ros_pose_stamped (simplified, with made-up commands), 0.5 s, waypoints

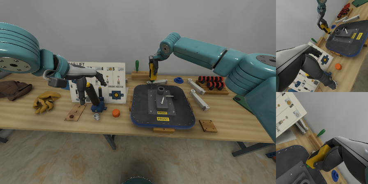R 690 -96 1022, 3 -2 -100, 96 27 2, 35, tips 17 19 124, 24 70 125, 7 70 125. L 431 182 1079, 0 0 -100, -91 41 0, 96, tips 15 12 123, 21 -106 124, 4 -106 125. Base. Camera 160 1 1338, 72 1 -69, 1 -100 0
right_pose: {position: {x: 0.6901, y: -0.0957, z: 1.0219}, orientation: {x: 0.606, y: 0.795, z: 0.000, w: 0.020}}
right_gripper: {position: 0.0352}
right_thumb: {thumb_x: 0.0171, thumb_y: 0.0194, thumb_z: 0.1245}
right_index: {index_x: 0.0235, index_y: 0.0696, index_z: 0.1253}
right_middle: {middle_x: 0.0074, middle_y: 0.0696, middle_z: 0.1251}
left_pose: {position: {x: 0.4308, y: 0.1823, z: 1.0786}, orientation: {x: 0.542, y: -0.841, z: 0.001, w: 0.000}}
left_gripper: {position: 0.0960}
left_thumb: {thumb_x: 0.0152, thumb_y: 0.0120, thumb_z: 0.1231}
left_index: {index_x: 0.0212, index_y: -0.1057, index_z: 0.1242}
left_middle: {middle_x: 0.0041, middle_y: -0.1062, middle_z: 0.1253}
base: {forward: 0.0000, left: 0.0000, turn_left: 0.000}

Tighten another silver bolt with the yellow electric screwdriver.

right_pose: {position: {x: 0.6900, y: -0.0968, z: 1.0132}, orientation: {x: 0.604, y: 0.796, z: -0.003, w: 0.016}}
right_gripper: {position: 0.0201}
right_thumb: {thumb_x: 0.0213, thumb_y: 0.0633, thumb_z: 0.1075}
right_index: {index_x: 0.0207, index_y: 0.0476, index_z: 0.1182}
right_middle: {middle_x: 0.0059, middle_y: 0.0502, middle_z: 0.1167}
left_pose: {position: {x: 0.4319, y: 0.1820, z: 1.0777}, orientation: {x: 0.546, y: -0.838, z: 0.001, w: 0.002}}
base: {forward: 0.0003, left: 0.0001, turn_left: 0.000}
